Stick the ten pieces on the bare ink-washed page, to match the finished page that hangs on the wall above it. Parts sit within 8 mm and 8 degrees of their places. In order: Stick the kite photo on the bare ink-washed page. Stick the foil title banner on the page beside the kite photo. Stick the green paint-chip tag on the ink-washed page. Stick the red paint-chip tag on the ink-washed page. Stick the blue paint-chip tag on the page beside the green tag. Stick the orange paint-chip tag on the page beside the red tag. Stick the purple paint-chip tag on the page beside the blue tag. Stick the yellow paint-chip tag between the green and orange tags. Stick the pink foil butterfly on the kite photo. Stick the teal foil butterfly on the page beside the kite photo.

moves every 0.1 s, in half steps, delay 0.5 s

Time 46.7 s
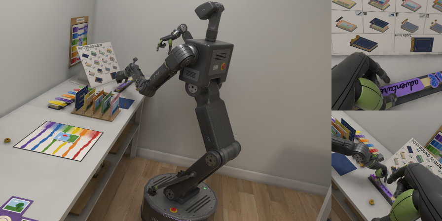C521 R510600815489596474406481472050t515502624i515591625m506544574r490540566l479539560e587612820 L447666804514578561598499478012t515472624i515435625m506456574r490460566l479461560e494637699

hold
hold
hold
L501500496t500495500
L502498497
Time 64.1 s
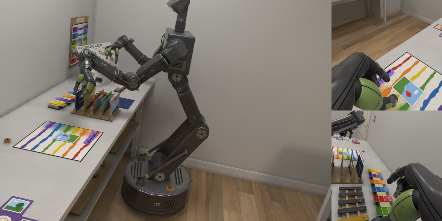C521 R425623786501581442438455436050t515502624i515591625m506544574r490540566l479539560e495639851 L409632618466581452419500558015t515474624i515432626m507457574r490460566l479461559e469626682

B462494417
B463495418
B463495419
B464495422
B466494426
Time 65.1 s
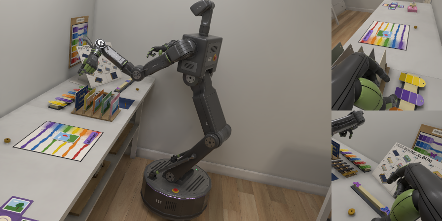C521 R497623841469581451413455481050t515502624i515591625m506544574r490540566l479539560e591639857 L391632709445581478464501593015t515474624i515432626m507457574r490460566l479461559e477625730

B485497467
B489498476
B494499486
hold
hold
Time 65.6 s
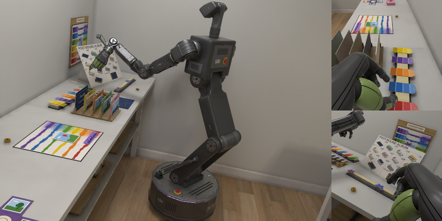C521 R534623850458581460411455502050t515502624i515591625m506544574r490540566l479539560e632639842 L400632748441581492488500599015t515474624i515432626m507457574r490460566l479461559e489625748

hold
hold
hold
L495512497501514498500t500502500i500498500
L486534500501528496500
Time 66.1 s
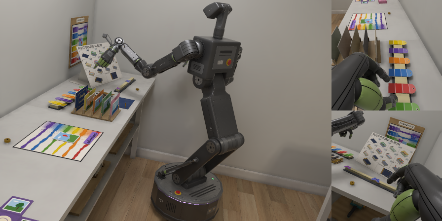C521 R544623851456581462411455508050t515502624i515591625m506544574r490540566l479539560e639639838 L404632757441581496494500600015t515474624i515432626m507457574r490460566l479461559e491625751

L484564499501530496500t500502500
L487582498499528497500
L492590497499524497500
L497586498501518498500
L498574499501514498500
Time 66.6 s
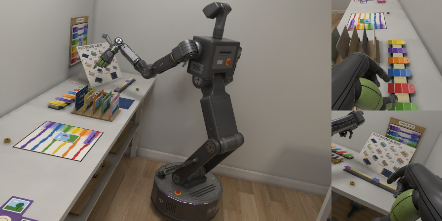C521 R544623851456581462411455508050t515502624i515591625m506544574r490540566l479539560e639639838 L403633757441581498497500600016t515475624i515431626m507457574r490460566l479461559e492626750

L500556500500510500500
L501526498500506500500
L503508499
hold
hold
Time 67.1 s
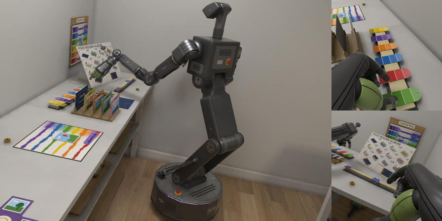C521 R544623851456581462411455508050t515502624i515591625m506544574r490540566l479539560e639639838 L400655758446583512521500598018t515477624i515430626m507457574r490460566l479461559e497635743

hold
R501498498
L501496498
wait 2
L486508503
L471518507
L464522510
L467524509503498499500
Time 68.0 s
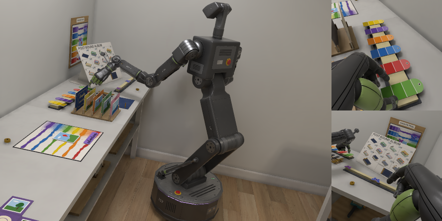C521 R544623851456581462411455508050t515502624i515591625m506544574r490540566l479539560e639639838 L400663758447584515526500597019t515477624i515430626m507457574r490460566l479461559e499637741

L479522503
L492520497
L499516494
L502512494
L502508497i500499500
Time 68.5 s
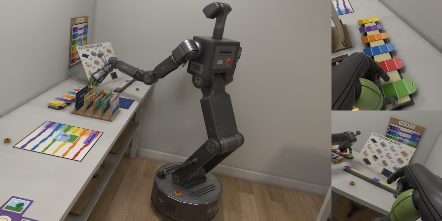C521 R543623851456581462411455508050t515502624i515591625m506544574r490540566l479539560e639639838 L393667760447584514526500597019t515477624i515430626m507457574r490460566l479461559e495633742

L502508497
Li499497500
hold
L503506499t500495500i499503500
L504500501
